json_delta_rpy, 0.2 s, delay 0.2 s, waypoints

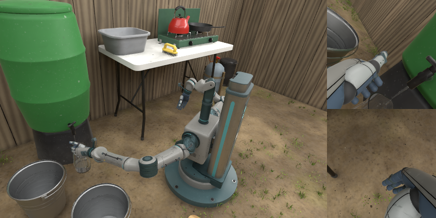R 356 -250 358, 0 70 -72, 40 -66 -64, 93, tips 15 -10 122, 21 103 119, 4 105 123, -13 105 119, -28 101 98. L 682 483 299, 78 -58 -22, -56 -81 16, 0, tips 64 -96 79, 22 -69 105, 5 -71 111, -12 -66 106, -30 -60 92. Camera -266 1083 1205, 43 -74 -51, -85 -53 6

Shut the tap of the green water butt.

{"right": {"position": {"x": -0.6, "y": -0.1, "z": 0.9}, "rotation": {"roll": 0.1, "pitch": -0.4, "yaw": -0.1}}, "left": {"position": {"x": 0.2, "y": -7.7, "z": 10.9}, "rotation": {"roll": 0.2, "pitch": 2.8, "yaw": -3.8}, "thumb": {"thumb_x": -0.2, "thumb_y": 0.1, "thumb_z": 0.1}, "index": {"index_x": 0.0, "index_y": 1.3, "index_z": -0.5}, "middle": {"middle_x": 0.0, "middle_y": -0.1, "middle_z": 0.1}, "little": {"little_x": 0.6, "little_y": 0.4, "little_z": -0.2}}}
